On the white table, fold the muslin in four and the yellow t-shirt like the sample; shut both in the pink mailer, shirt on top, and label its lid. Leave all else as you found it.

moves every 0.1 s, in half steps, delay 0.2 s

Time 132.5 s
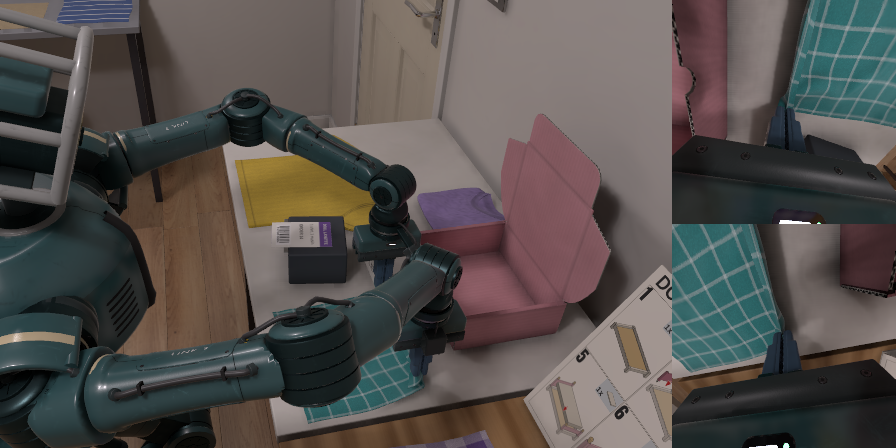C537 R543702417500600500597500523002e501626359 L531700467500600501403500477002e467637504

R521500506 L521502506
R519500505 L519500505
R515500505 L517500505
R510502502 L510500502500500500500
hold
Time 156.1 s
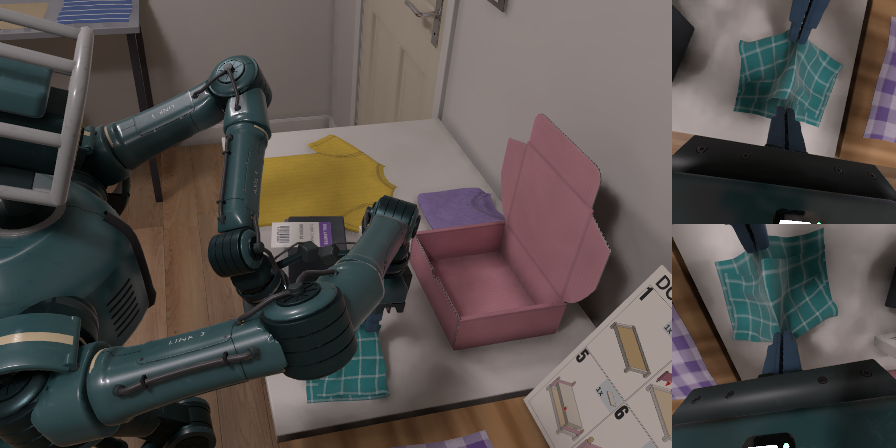C537 R522691432490599498477500597002e499623365 L497691425545589510523500403002e467615488

R502464500 L502466500
R502468502 L502468500
R502468502 L502470502
R502472502 L502472502
R502474502 L502474502
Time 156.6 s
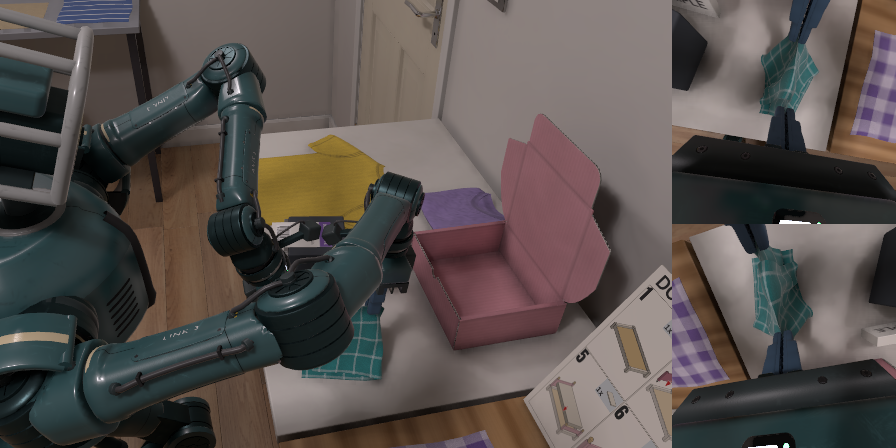C537 R522681432490599498477500597002e498619365 L497681426545589511523500403002e464610490

R502480500 L502480502
R502484500 L502484500
R502490500 L502490500
hold
hold
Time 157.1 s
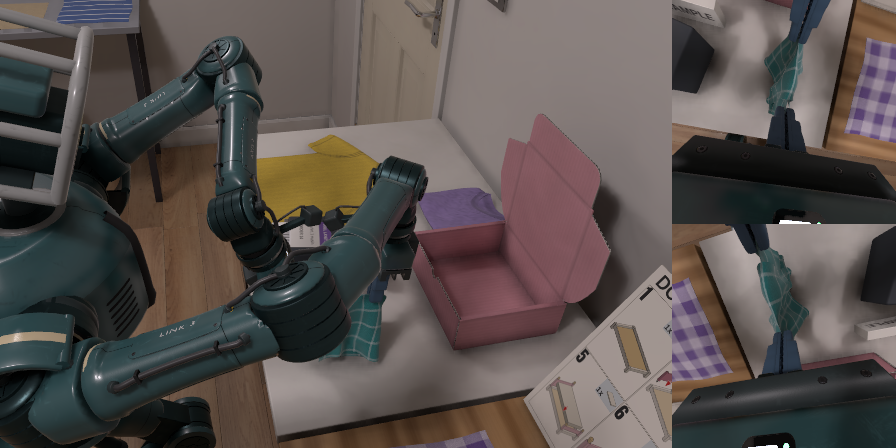C537 R523675432490599498477500597002e497616366 L498675426545589511523500403002e462608492

hold
hold
hold
hold
hold
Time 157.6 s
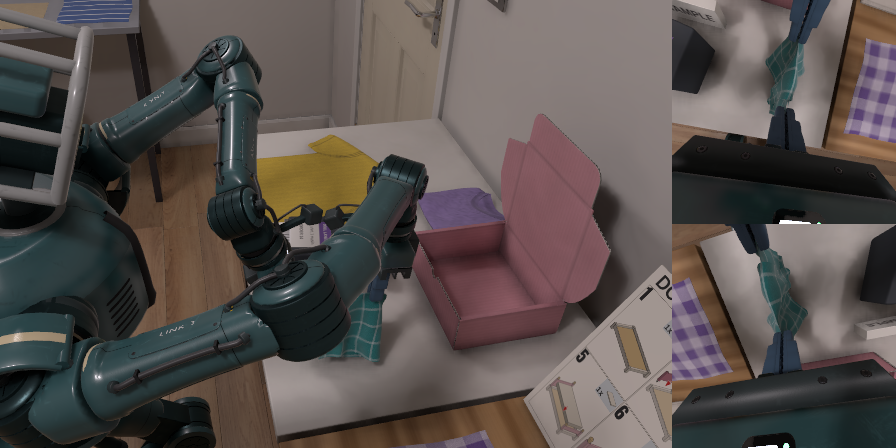C537 R523675432490599498477500597002e497616366 L498675426545589511523500403002e462608492

hold
hold
hold
hold
hold
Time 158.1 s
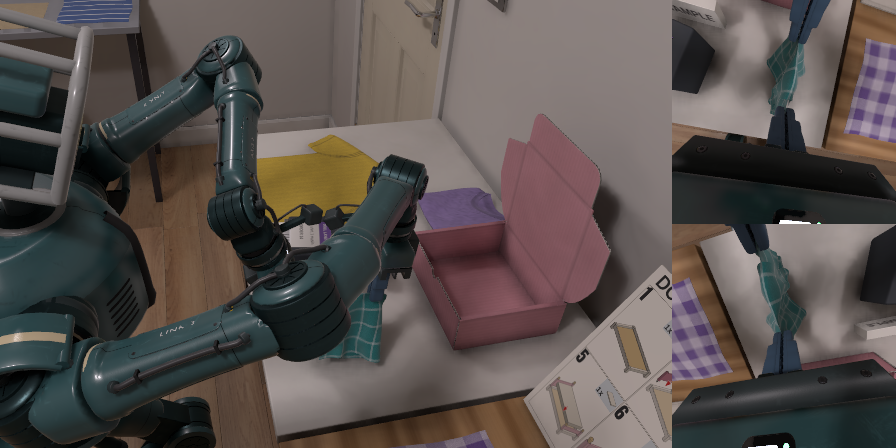C537 R523675432490599498477500597002e497616366 L498675426545589511523500403002e462608492

hold
hold
hold
hold
hold
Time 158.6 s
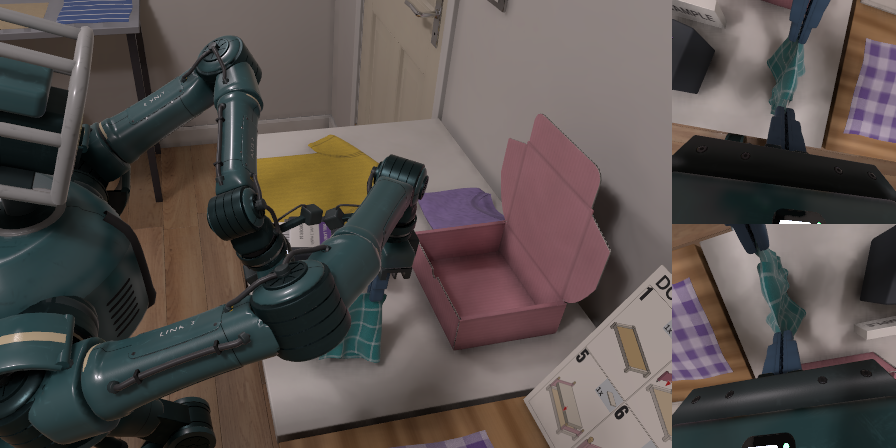C537 R523675432490599498477500597002e497616366 L498675426545589511523500403002e462608492

hold
hold
R502500498500506500500e496490501 L502498502500506498500
R505498495500512498500e496490497 L503498505500512498500
R507498493500514498500 L505496507500514498500
R508498491500516498500 L505496509500516498500
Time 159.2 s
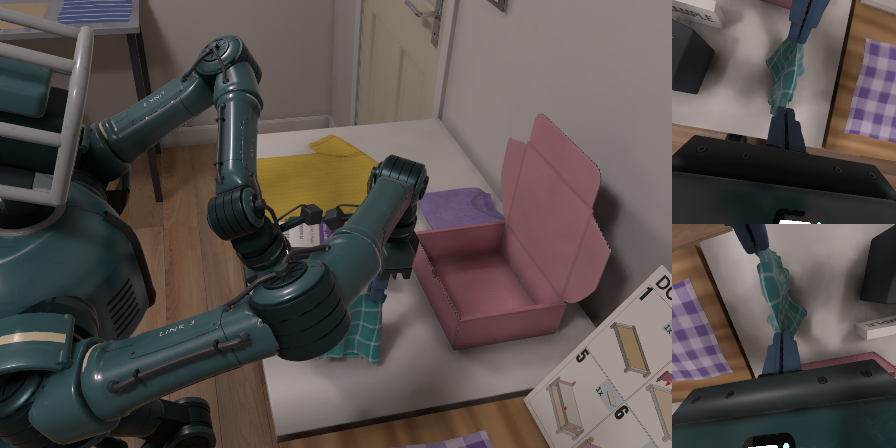C537 R523675432490599498478500598002e496616366 L498675426546588510522500402002e462608492

R508496491500518500500 L505498509500518498500e490498523
R508496491500520498500 L507498509500520498500
R510496491500522498500 L509496510500522498500
R510498489500524498500 L508496512502524498500
R508496489500526498500 L510496512502526498500
